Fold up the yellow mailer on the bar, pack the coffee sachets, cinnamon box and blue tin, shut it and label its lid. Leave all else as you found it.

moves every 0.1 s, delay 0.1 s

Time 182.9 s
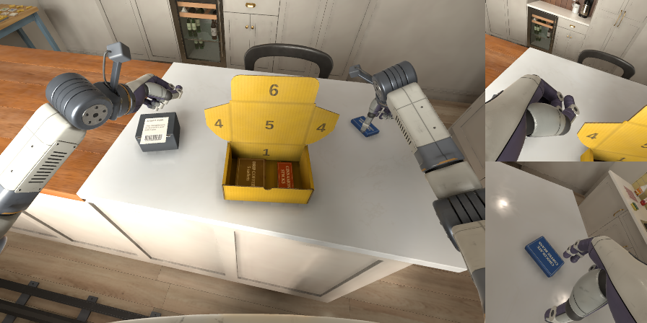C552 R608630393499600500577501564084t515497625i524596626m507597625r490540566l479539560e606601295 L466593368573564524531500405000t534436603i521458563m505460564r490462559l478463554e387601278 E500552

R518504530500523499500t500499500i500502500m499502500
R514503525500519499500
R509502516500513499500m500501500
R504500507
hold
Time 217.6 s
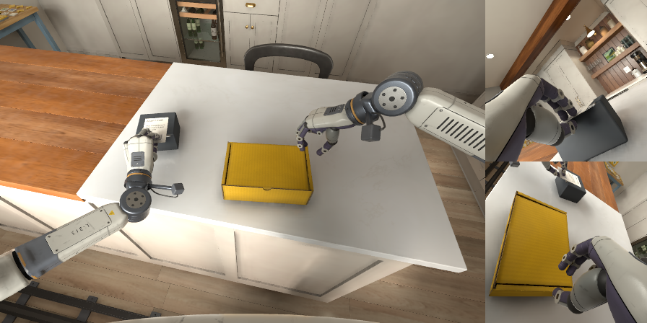C552 R550617353498600499410499543027t515527624i524569625m506568625r490540566l479539559e629574286 L435633373490550586507587451004t516463624i524445626m506444625r490460566l479461560e386611261 E500552

R507499507501488499500t500501500i500498500m500499500 Lt500496500m500500499
Rt500503499m500499500 Lt500498499m500503498
Rt500508498i500497499m500497499r500500497l500500498 Lt500494497i499503499m499505497r500500499l500500499
Rt500499500i500501500m500501500r500500501l500500501 Lt501490496i499505499m499508497r500500497l500500497
Ri500500501m500501501r500500501l500500501 Lt501487496i499506499m499508497l501500497
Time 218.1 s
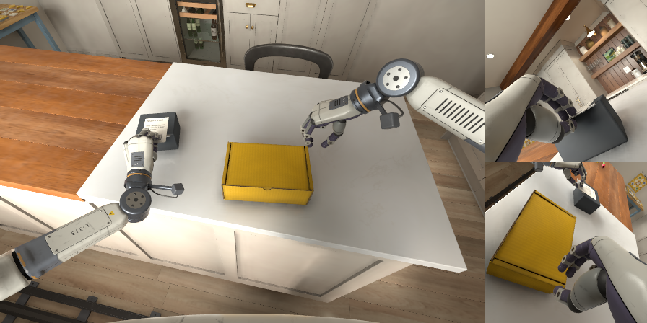C552 R553617356499600500403499524018t516532623i524565625m506565625r490540565l479539559e626575289 L435633373490550586507587451002t515462624i524445625m507444626r490460566l479461559e386611261 E500552

L500498500t501489496m499509496r500500497
L500493499i499505498r500500497l501499498
L500487497l501500498
L501482494t501491497r500500497l500500498
L501474487m500506497l500500498
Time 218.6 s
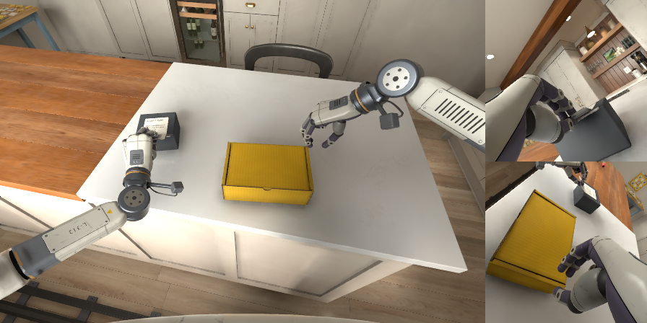C552 R553617356500600500403500524022t515528624i524566626m506566626r490540566l478539560e626575288 L435631373490550586507587451000t515458623i523447625m506447625r490460561l479460555e385610260 E500552

L501467482i499505498r500499497l500500498
L501462481m500505498l500499498e484481495
L501456485e484479498
Re501496500 L512462488500501500500r500499498l500499499e493489504
L533476489500502500500e508507510
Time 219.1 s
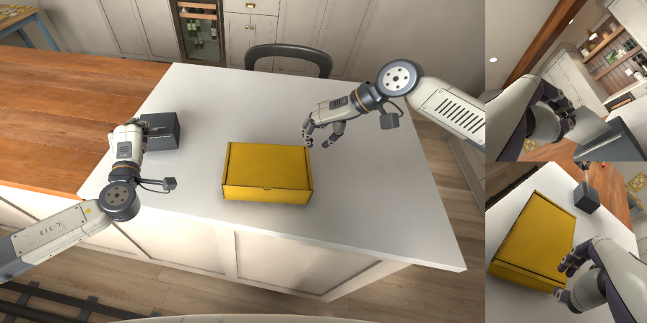C552 R553617356500600500403499524022t515528624i524566626m506566626r490540566l478539560e626575289 L436614365490550586507587451000t516458623i523446625m506448625r490459558l479460552e378602258 E500552

L549490488500503500500
L555494488500504500500t500492497r499499499l500499499
L555496488500504500500
L554495488500504500500e533526518
L553496488500504500500e535524519
